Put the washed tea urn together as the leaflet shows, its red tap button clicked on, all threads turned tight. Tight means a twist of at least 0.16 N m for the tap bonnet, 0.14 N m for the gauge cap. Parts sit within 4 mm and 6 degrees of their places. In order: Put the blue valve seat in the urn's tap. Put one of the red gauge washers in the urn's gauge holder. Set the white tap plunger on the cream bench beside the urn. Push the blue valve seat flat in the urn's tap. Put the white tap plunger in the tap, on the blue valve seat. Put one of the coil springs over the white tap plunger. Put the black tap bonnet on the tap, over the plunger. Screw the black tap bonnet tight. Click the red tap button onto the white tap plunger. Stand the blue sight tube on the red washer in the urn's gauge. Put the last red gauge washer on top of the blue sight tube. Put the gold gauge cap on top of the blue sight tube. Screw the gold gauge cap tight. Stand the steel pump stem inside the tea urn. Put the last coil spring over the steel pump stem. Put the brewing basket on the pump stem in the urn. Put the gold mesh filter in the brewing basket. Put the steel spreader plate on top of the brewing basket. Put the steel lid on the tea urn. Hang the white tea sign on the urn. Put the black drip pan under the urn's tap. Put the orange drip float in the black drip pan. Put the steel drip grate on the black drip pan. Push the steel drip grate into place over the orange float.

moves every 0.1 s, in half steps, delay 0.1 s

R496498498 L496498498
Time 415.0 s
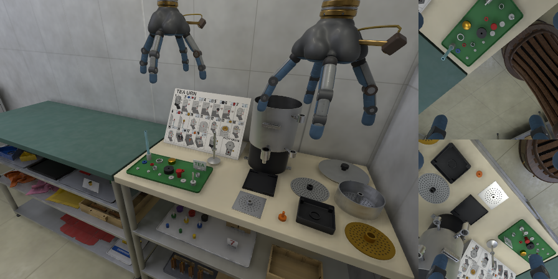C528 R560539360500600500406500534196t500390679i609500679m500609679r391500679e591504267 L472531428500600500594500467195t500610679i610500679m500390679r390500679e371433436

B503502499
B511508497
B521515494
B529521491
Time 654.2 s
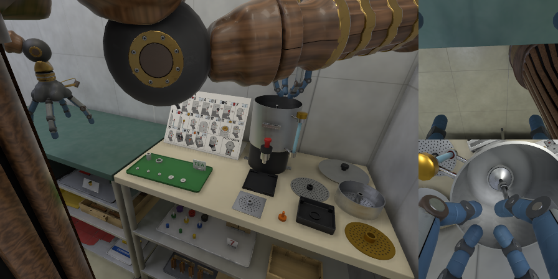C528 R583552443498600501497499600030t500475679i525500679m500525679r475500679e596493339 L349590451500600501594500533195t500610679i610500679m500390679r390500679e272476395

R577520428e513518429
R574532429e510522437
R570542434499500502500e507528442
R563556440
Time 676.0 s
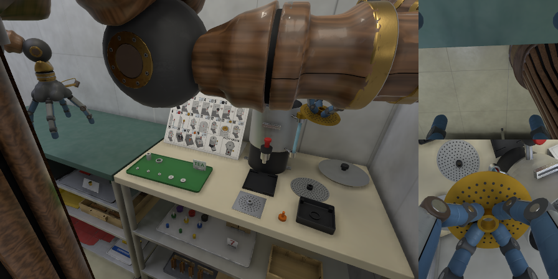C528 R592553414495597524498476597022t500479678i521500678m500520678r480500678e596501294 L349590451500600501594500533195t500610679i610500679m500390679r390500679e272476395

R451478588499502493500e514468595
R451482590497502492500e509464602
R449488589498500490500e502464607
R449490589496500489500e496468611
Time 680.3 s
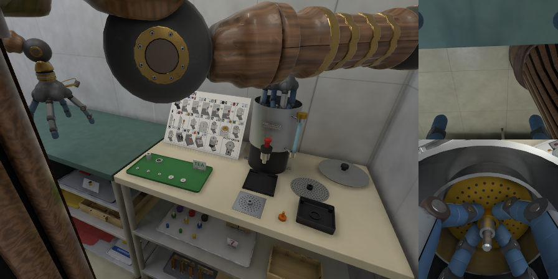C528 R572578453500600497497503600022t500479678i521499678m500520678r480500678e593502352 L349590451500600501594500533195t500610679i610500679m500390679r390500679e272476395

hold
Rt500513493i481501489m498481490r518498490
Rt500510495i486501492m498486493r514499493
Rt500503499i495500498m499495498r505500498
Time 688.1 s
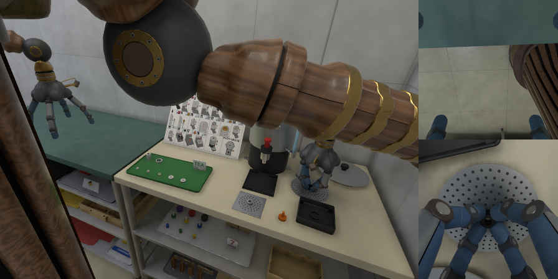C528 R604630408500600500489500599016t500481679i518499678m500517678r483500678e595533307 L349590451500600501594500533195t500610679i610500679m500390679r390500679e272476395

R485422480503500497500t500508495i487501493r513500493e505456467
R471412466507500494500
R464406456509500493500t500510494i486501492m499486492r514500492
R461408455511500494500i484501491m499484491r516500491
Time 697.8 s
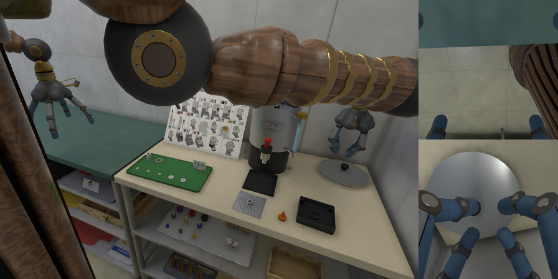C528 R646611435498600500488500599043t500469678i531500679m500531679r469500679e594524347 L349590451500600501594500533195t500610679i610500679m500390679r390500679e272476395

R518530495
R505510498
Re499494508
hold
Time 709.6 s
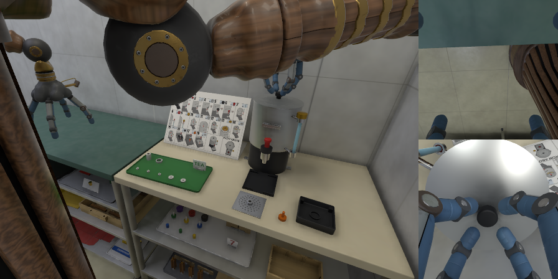C528 R572547453500600500488500599052t500464679i535500679m500535679r465500679e592485350 L349590451500600501594500533195t500610679i610500679m500390679r390500679e272476395

R451486483498508495500
R427508477499512493500t500496500e493486510
R412522473501514494500e493486512
R402526471501514494500e490486518
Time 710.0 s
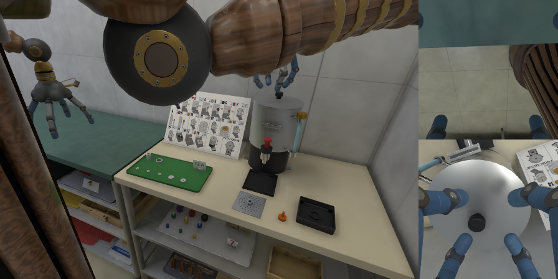C528 R559545449504600499496501600076t500452679i547500679m500547679r453500679e590481351 L349590451500600501594500533195t500610679i610500679m500390679r390500679e272476395

R402534471501514494500
R404540474500514496500
R412552477501514498500
R420564479502514501500e490522537
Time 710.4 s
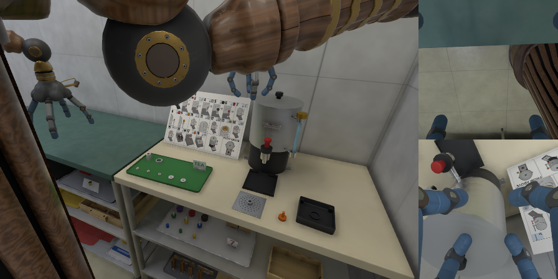C528 R538554444509600499507500600076t500452679i548500679m500548679r452500679e588481358 L349590451500600501594500533195t500610679i610500679m500390679r390500679e272476395

R428574480501512503500e493532536
R435580483500512504500e492542538
R441584485501512507500e494552534
R445586487502510505500e491552535
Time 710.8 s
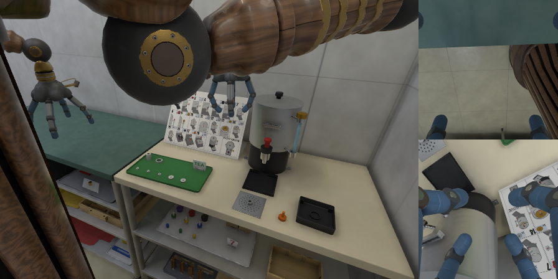C528 R522571441508600499517500598076t500452679i548500679m500548679r452500679e586489366 L349590451500600501594500533195t500610679i610500679m500390679r390500679e272476395

R445588487502510505500e489556536
R445588487502510505500e490564533
R445586487502510505500e485566535
R446588488501510507500e484564532
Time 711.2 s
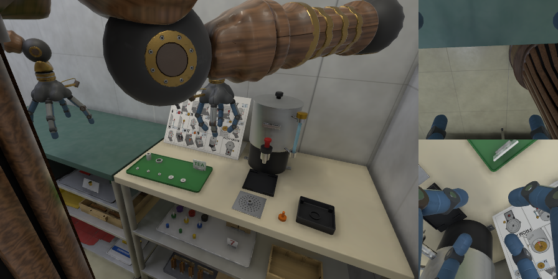C528 R509591438505600499525499597076t500452679i548500679m500548679r452500679e584502374 L349590451500600501594500533195t500610679i610500679m500390679r390500679e272476395

R446588490501510507500e483564530
R450582489502510505500e482562527
R461564490503508503500
R473544493501506503500
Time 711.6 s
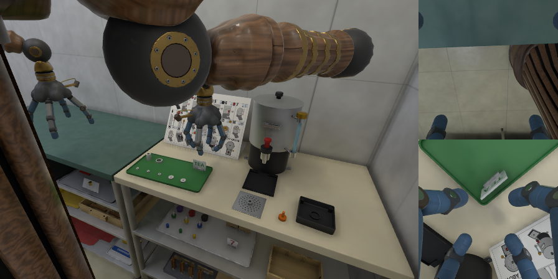C528 R497611437501600499533500594076t500452679i548500679m500548679r452500679e580515380 L349590451500600501594500533195t500610679i610500679m500390679r390500679e272476395

R485522494
R497506497
hold
hold
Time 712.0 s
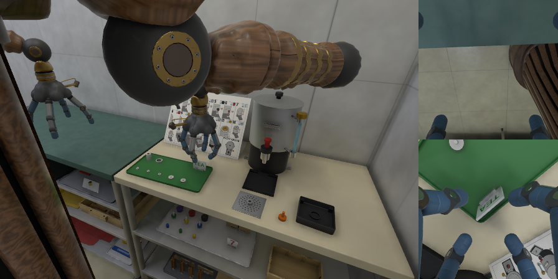C528 R494615436501600499535500594076t500452679i548500679m500548679r452500679e579518381 L349590451500600501594500533195t500610679i610500679m500390679r390500679e272476395

hold
hold
Rt500498500i502500500m500489502r498500500
hold
Rm500477491
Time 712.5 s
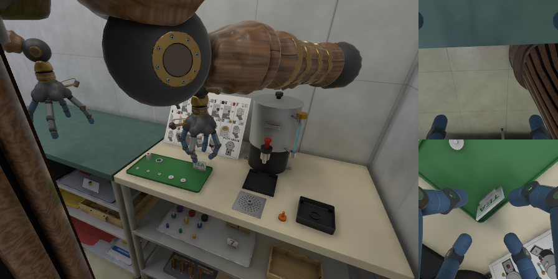C528 R494615436500600499535500594071t500451679i549500679m500541681r451500679e579518381 L349590451500600501594500533195t500610679i610500679m500390679r390500679e272476395

Rm500477491
Rm500477490
Rm500479488
Rm500480486
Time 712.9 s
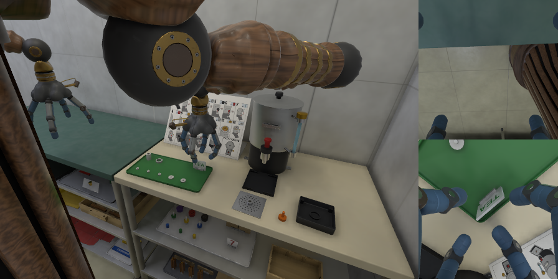C528 R494615436500600499535500594045t500450679i550500679m500515670r450500679e579518381 L349590451500600501594500533195t500610679i610500679m500390679r390500679e272476395

Rm500481485
Rm500483484
Rm500484483
Rm500485482
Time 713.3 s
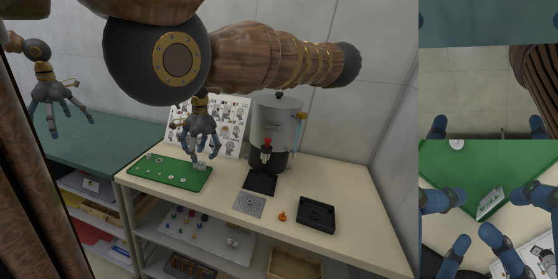C528 R494615436500600499535500594023t500450679i550500679m500493650r450500679e579518381 L349590451500600501594500533195t500610679i610500679m500390679r390500679e272476395

Rm500487482
R499502497m500488481
R499520497502500501500m500490480
R500538500m500493482
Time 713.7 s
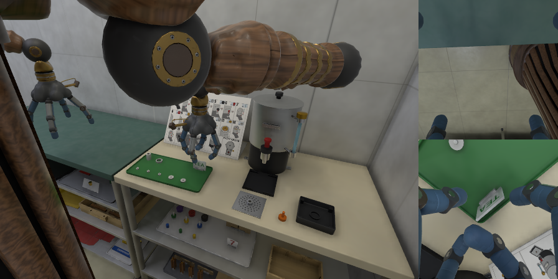C528 R494617436500600500535500594008t500450679i550500679m500478628r450500679e579520381 L349590451500600501594500533195t500610679i610500679m500390679r390500679e272476395

R500542500m500497486e494524504
R498536499e494520504
R501522498e497512501
hold
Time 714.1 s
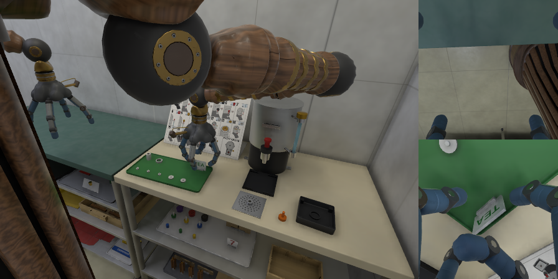C528 R494625437500600500535500594005t500450679i550500679m500475614r450500679e577524381 L349590451500600501594500533195t500610679i610500679m500390679r390500679e272476395

hold
hold
Ri487500501r513500501
hold
Ri486500500r514500500
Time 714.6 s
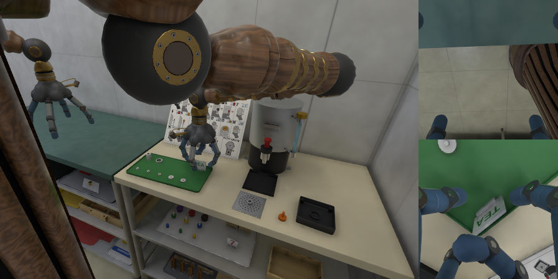C528 R494625437500600500535500594005t500450679i545500680m500475614r455500680e578524381 L349590451500600501594500533195t500610679i610500679m500390679r390500679e272476395

Ri490500499r510500499
Ri491500498r509500498
Ri486499496r513500496
Ri482499494r518500494
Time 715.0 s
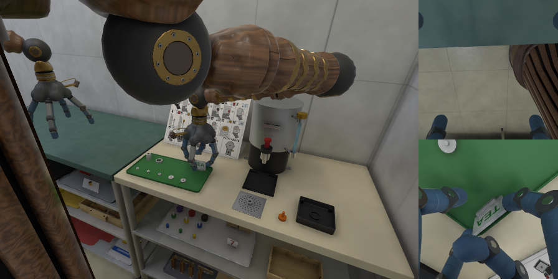C528 R494625437500600500535500594005t500450679i538500681m500475614r463500681e578524381 L349590451500600501594500533195t500610679i610500679m500390679r390500679e272476395

Ri479499492r522500491
Ri477499490r523500490
Rr523500490
hold
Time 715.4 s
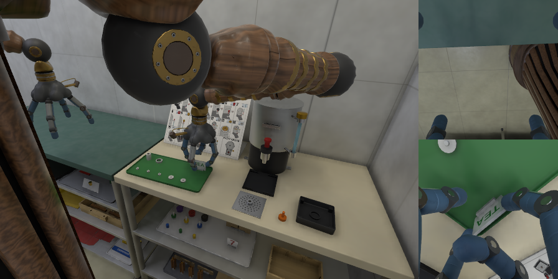C528 R494625437500600500535500594005t500450679i537499681m500475614r463500681e578524381 L349590451500600501594500533195t500610679i610500679m500390679r390500679e272476395

hold
R502476496
R506452496
R522436494503500499500e519460482
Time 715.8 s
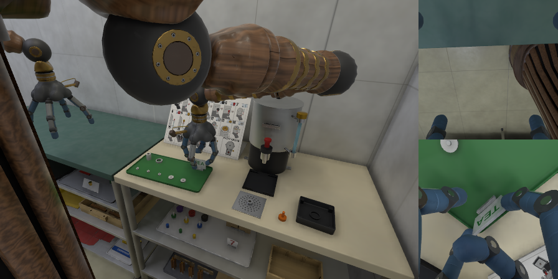C528 R495620437500600500535500594005t500450679i537499681m500475614r463500681e578521381 L349590451500600501594500533195t500610679i610500679m500390679r390500679e272476395

R540428489505502498500e527446468
R560428487506502496500e533444453
R573434483507502494500e535444443
R577436483509502493500
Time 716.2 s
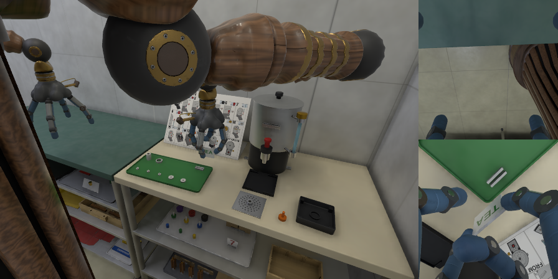C528 R507604434503600505536494593005t500450679i537499681m500475614r463500681e586509370 L349590451500600501594500533195t500610679i610500679m500390679r390500679e272476395

R574434484509502493500
R575436482508502492500
R574436484508504492500e523448431
R574434484509504495500e518448427
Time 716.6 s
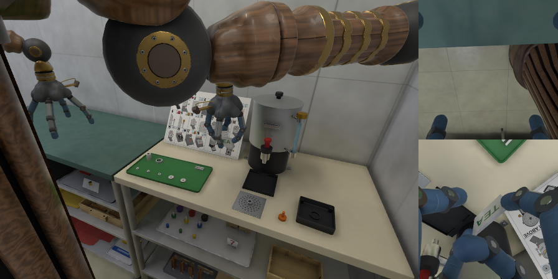C528 R524590431509599512537485592005t500450679i537499681m500475614r463500681e593497353 L349590451500600501594500533195t500610679i610500679m500390679r390500679e272476395

R574434484509502495500e515450424
R575434482509502493500
R575434482509502493500
R574434484509502493500
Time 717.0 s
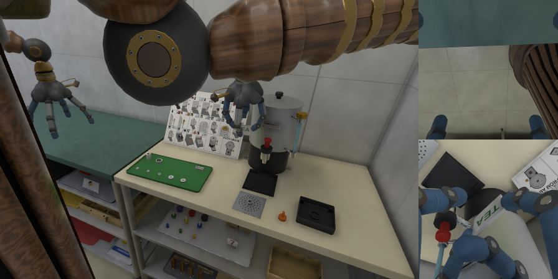C528 R540575428513597519537477590005t500450679i537499681m500475614r463500681e596487334 L349590451500600501594500533195t500610679i610500679m500390679r390500679e272476395

R573434488508502492500e501464431
R569436491507502494500e496462437
R561444494509502495500
R550468495509502495500
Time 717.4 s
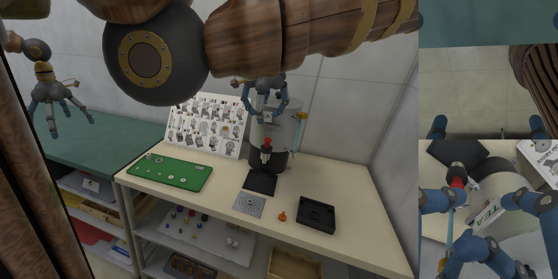C528 R556561426517595525538470588005t500450679i537499681m500475614r463500681e595480319 L349590451500600501594500533195t500610679i610500679m500390679r390500679e272476395

R537494496
R519518497503500497500
R507530499
R501520498
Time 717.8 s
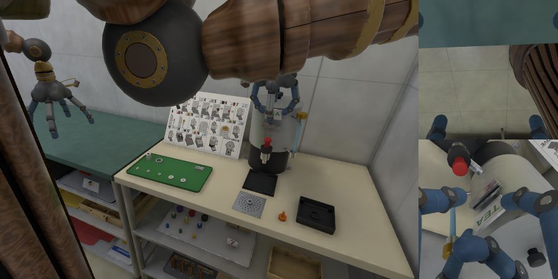C528 R561563426519594528537467587005t500450679i537499681m500475614r463500681e596483315 L349590451500600501594500533195t500610679i610500679m500390679r390500679e272476395

R499506497
hold
hold
hold
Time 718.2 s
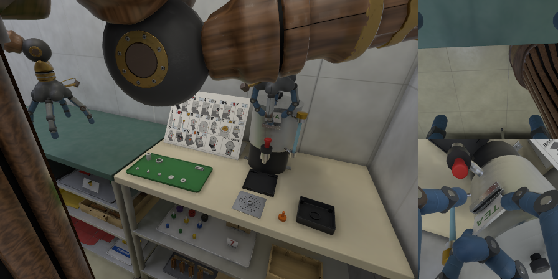C528 R561564426519594528537467587005t500450679i537499681m500475614r463500681e596484315 L349590451500600501594500533195t500610679i610500679m500390679r390500679e272476395

hold
R501504498499504502500
R501510498497506501500e502500512
R499510497e501496509
R499506497
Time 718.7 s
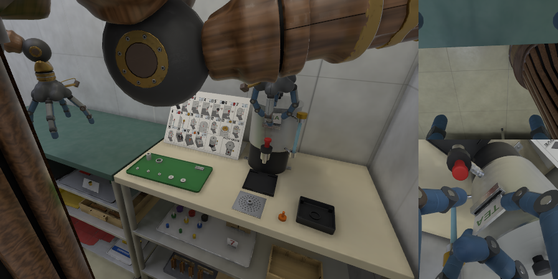C528 R561566426519595526540468586005t500450679i537499681m500475614r463500681e596484317 L349590451500600501594500533195t500610679i610500679m500390679r390500679e272476395

R498504495499500502500
R498502495
R498502499495500502500
R498500506489500506500
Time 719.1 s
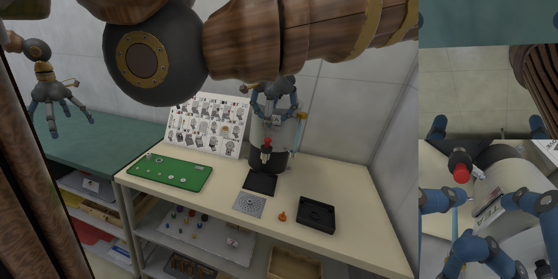C528 R561567426518595525540469586005t500450679i537499681m500475614r463500681e596484318 L349590451500600501594500533195t500610679i610500679m500390679r390500679e272476395

R501502509483500510500
R506504511480500511500
R509504510478498515500
R509504508479498517500
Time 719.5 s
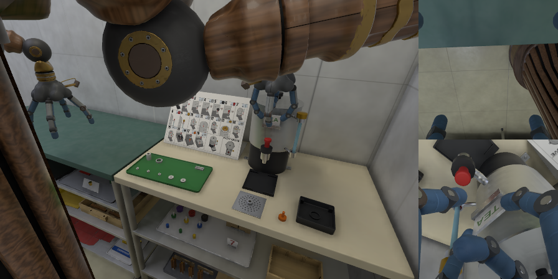C528 R561568428511599512541484590005t500450679i537499680m500475614r463500681e596485326 L349590451500600501594500533195t500610679i610500679m500390679r390500679e272476395

R508502506482500516500
R507502503486500512500e497504532
R504502502491500505500
hold
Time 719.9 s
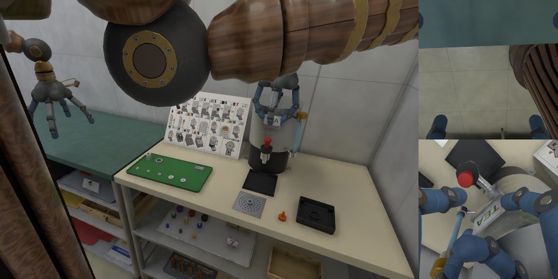C528 R562569429500600500542500591005t500450679i537499680m500475614r463500681e596486331 L349590451500600501594500533195t500610679i610500679m500390679r390500679e272476395

hold
hold
Ri509500500r491500500
Ri513500500r486500500
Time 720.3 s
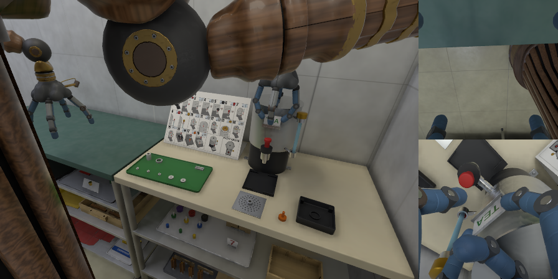C528 R562569429500600499542501591005t500450679i537499680m500475614r463500681e596486331 L349590451500600501594500533195t500610679i610500679m500390679r390500679e272476395

Ri514500500
Ri509500500r491500500
Ri498500500r494500501
Ri494500500r498500501
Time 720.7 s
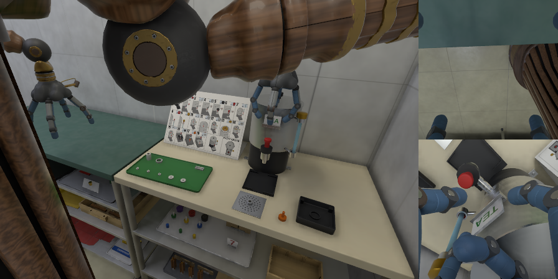C528 R562569429500600499542501591005t500450679i550499680m500475614r454500680e596486332 L349590451500600501594500533195t500610679i610500679m500390679r390500679e272476395

Ri493500500r501501502
Rr505501502
Rr507501501
Rr508500500
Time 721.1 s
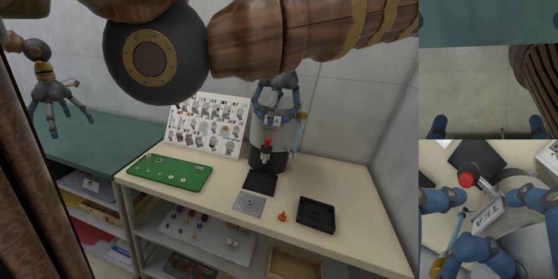C528 R562569429500600499542501591005t500450679i543499680m500475614r456501682e596486331 L349590451500600501594500533195t500610679i610500679m500390679r390500679e272476395

Ri501501499r501500498
Rr496499498
Ri502501499r494499498
R499498493
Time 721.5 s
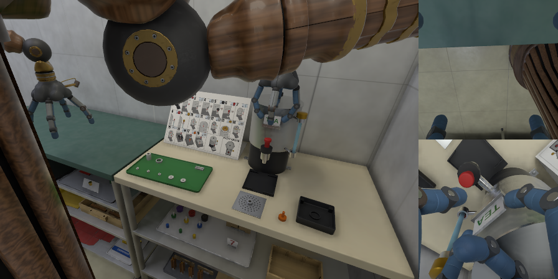C528 R562569429500600499542501591005t500450679i543499679m500475614r459500680e596486331 L349590451500600501594500533195t500610679i610500679m500390679r390500679e272476395

R491498476r497500499
R483496458r495500499
R476492440r497500499
R473492432r499500500e502490449
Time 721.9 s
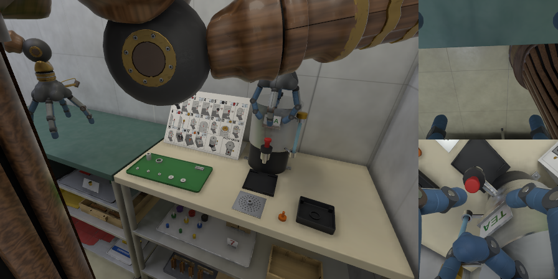C528 R560568423500600499542500591005t500450679i544500679m500475614r455500679e596485325 L349590451500600501594500533195t500610679i610500679m500390679r390500679e272476395

R478494440e499486456
R483496458499500502500r501500501
R492498479r501500500
Rr501500500
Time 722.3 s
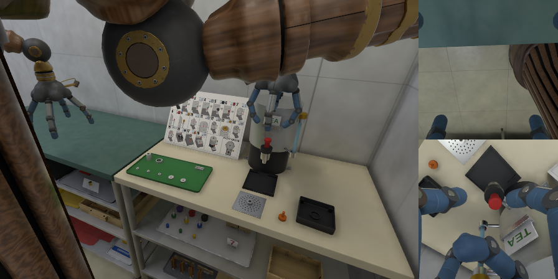C528 R555567412500600500542500591005t500450679i544500679m500475614r454500679e596484317 L349590451500600501594500533195t500610679i610500679m500390679r390500679e272476395

hold
hold
R506516485499508497500t500504500i496500500m500520541r504500500
R514536471498516495500t500510500i490500500m500551565r509500500
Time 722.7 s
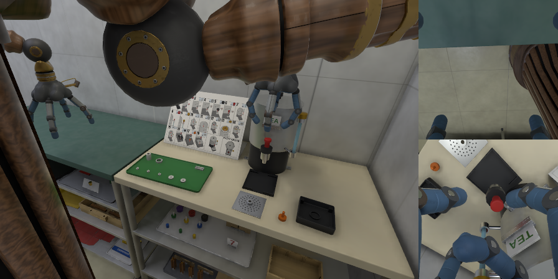C528 R555568412500600499543501590005t500450679i544500679m500475615r455500679e596484316 L349590451500600501594500533195t500610679i610500679m500390679r390500679e272476395

R523556457499524493500t500513500i487500500r512500500
R528570449498530488500t500513500i487500500r513500500e503516473
R530574445498532488500t500513500i492500500r512500500e502518475
R530574445498534488500t500511500i494500500r506500500e503524473
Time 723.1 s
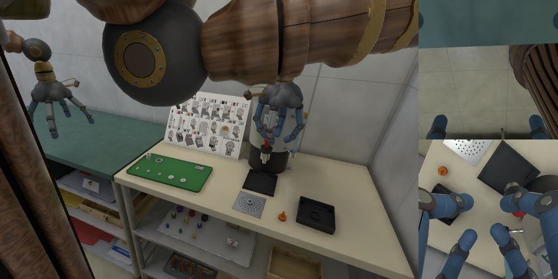C528 R561581402507600497560499580039t500465679i531500679m500523678r467500679e597488310 L349590451500600501594500533195t500610679i610500679m500390679r390500679e272476395

R529576447501534487500t500506500i495500500r505500500e502530475
R531578448501534487500t500504498i493500497m500496498r506500497e502534475
R534578451499536487500t500502499i498500499m500501500r502500499
R533580458500536485500t500501500r501500500
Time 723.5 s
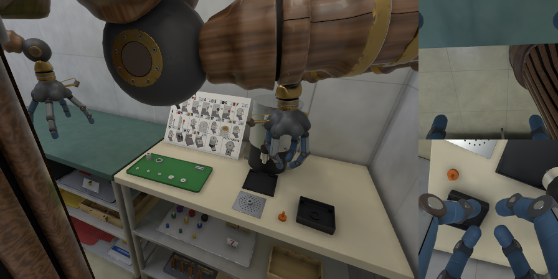C528 R568599391514599494579492561031t500474678i525500678m500524678r475500678e597496305 L349590451500600501594500533195t500610679i610500679m500390679r390500679e272476395

R534578460500536485500
R531574463499534487500e502552494
R525560472500526489500e503540499
R517540481501518492500e499530502
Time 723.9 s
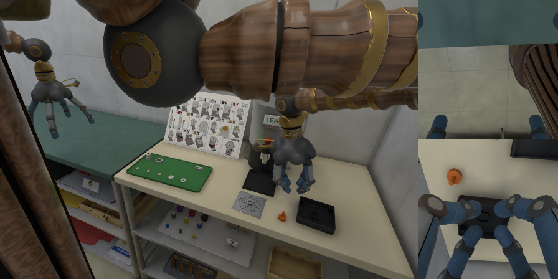C528 R576616383522597488591484539032t500474679i525500678m500526679r474500679e598507303 L349590451500600501594500533195t500610679i610500679m500390679r390500679e272476395

R509520489501510494500e500514504
hold
hold
hold
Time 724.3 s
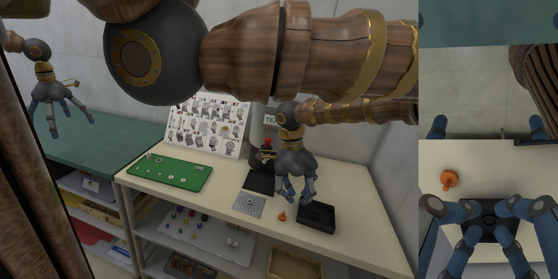C528 R578620381525596487593481533032t500474679i525500678m500526679r474500679e598509303 L349590451500600501594500533195t500610679i610500679m500390679r390500679e272476395

hold
hold
R504522495502496501500
R508544491502490501500
R511548490
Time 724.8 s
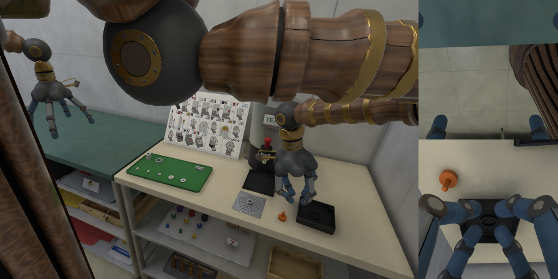C528 R579624380524596488592481535032t500474679i525500678m500526679r474500679e598512301 L349590451500600501594500533195t500610679i610500679m500390679r390500679e272476395

R510540491
R506524496500498500500
hold
R499498497
